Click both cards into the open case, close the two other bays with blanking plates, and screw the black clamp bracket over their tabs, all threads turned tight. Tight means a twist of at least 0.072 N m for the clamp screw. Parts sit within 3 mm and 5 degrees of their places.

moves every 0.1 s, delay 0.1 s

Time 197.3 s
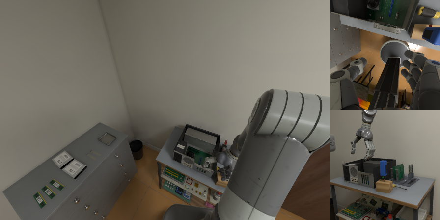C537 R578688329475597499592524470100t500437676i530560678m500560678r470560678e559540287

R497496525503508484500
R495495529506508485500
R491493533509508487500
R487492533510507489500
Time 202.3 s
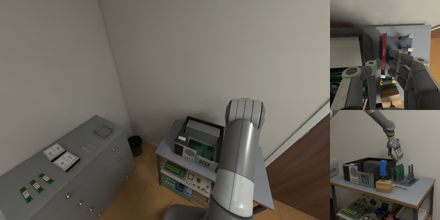C538 R637682395519596519584495446014t500482672i530519677m500519677r470519677e566565319

R499502500500500500500
Rt500495502
hold
R500501500499500500500
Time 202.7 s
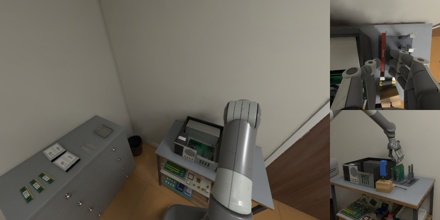C537 R638684395519597517584493446022t500477676i530522678m500522678r470522678e566567321

R501504503496500503500
R503509507492500505500
R505515510489500507500
R505519511488500508500
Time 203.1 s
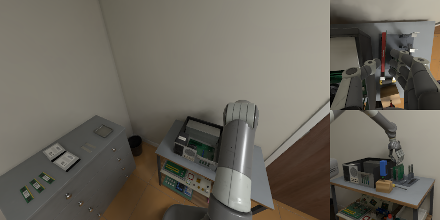C537 R638686397515598511584493446024t500476676i530523678m500523678r470523678e569572325

R504521507491500507500
R501522504495500504500
R499520501
R496520502t500498501
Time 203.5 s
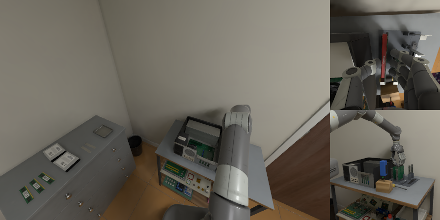C537 R640693400505600498584495447023t500477675i530523678m500523678r470523678e576589332

R496519502
Rt500497501
hold
hold
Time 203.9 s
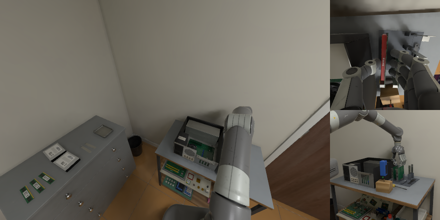C537 R641696400502600500585499447023t500476676i530523678m500523678r470523678e579590332

Rt500503500i500495500m500495500r500495500
Rt500505500i500494500m500494500r500494500
Rt500505500
Rt500505500i500494500m500494500r500494500
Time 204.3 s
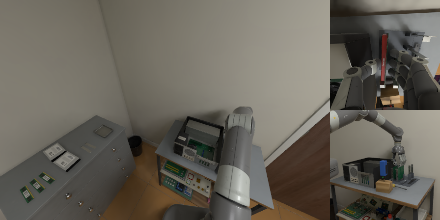C537 R641695400501600501585499447018t500478676i530520679m500520679r470520679e579590331

Rt500505500i500494500m500494500r500494500
Rt500500499i500494500m500494500r500494500
R495513501t500508497i500496498m500496498r500495498
Rt500523488i500488494m500488494r500488494
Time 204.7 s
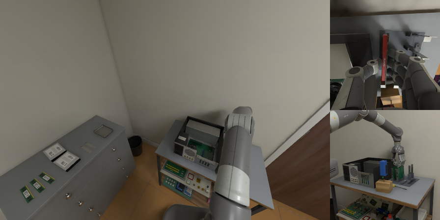C537 R641695400502600500585499447011t500481677i530515679m500515679r470515679e579590332

R495513501t500537479i500481490m500481490r500481490
Rt500540476i500479490m500479490r500479490
R495511501r500479490
R495507501
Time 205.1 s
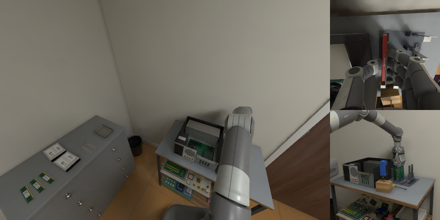C537 R641696400502600500585499447008t500483675i530513678m500514678r470514678e579590331

R495501501
R495488501
R494473502
R495458501
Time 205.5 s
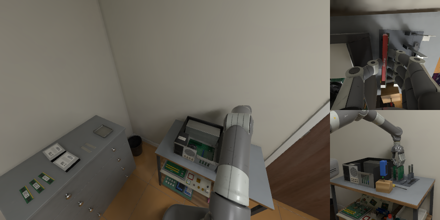C538 R640693399503600498584496447008t500483675i530514678m500514678r470514678e577589331

R497453499
R497454497
R495459497
R494470497
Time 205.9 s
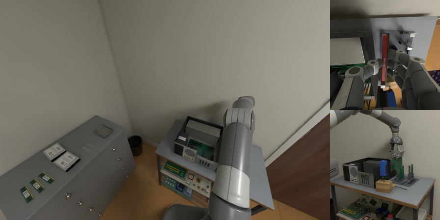C537 R638673399505600497584494447007t500483675i530514678m500514678r470514678e573580328

R496482498
R499492499
hold
R499499500
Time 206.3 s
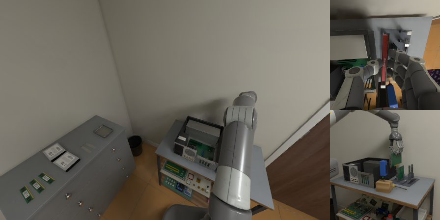C537 R637667398505600497585494447007t500483675i530514678m500514678r470514678e571576326

hold
R499499501
hold
R499495500501500500500
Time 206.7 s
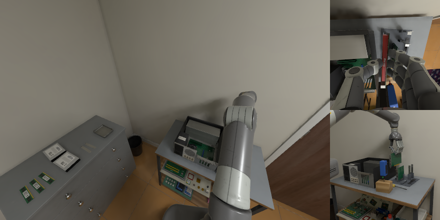C537 R637667399505600497585494447007t500483675i530514678m500514678r470514678e571576326

R499488499503500499500
R497477497508500496500
R493465496512499494500
R485458493515498493500
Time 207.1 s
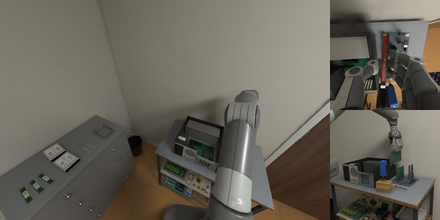C538 R636660398509599506584495447007t500483675i530514678m500514678r470514678e568570322

R476461490516498493500
R467471486515498495500
R457483484512498496500
R450493483508498498500
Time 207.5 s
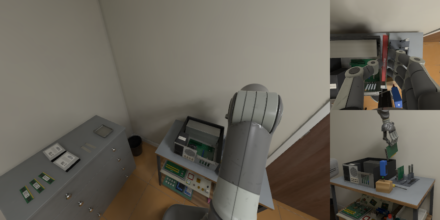C537 R624645394517594529586500449007t500483675i530514678m500514678r470514678e556549304

R448498483503498500500
R449500483499498502500
R451500483494498504500
R452504484490498505500
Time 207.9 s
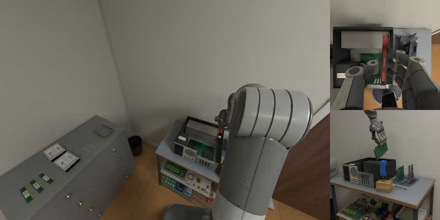C537 R601644386516593533587502451007t500483675i530514678m500514678r470514678e546539287

R454513487486498506500
R462526490484498506500
R475539495482499505500
R486549498484499503500
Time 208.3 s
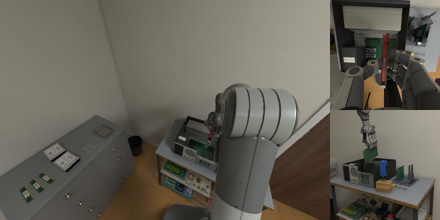C537 R583653381508599514589499454007t500483675i530514678m500514678r470514678e542539289

R494552499489499502500
R498549498494500501500
R499544496
R498542496
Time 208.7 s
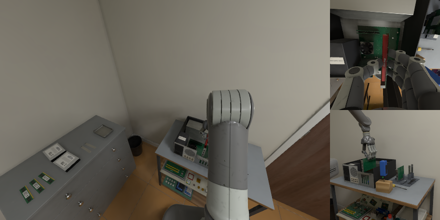C537 R580675380506600499589494455007t500483675i530514678m500514678r470514678e541549306

R498539496
R499533496
R499524497
R499516498
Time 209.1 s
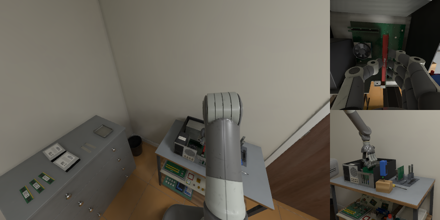C537 R579692378506600499589494455007t500483675i530514678m500514678r470514678e541555314

R499511499
R500507499
hold
R500502500
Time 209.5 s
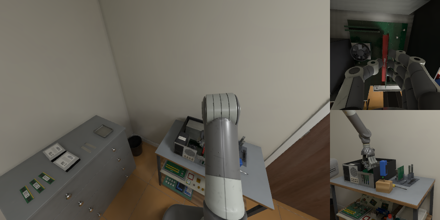C537 R579696378506600499589495455007t500483675i530514678m500514678r470514678e542557317

hold
R501502500
R501503500
R501506500
R500509500
R500512499t500537478i500478490m500478490
R501515499
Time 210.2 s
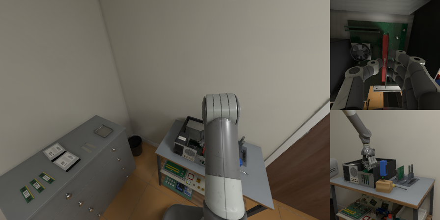C537 R579696378506600499589495454007t500484675i530514678m500514678r470514678e542557317

R501517499
R501518500
hold
R501516500
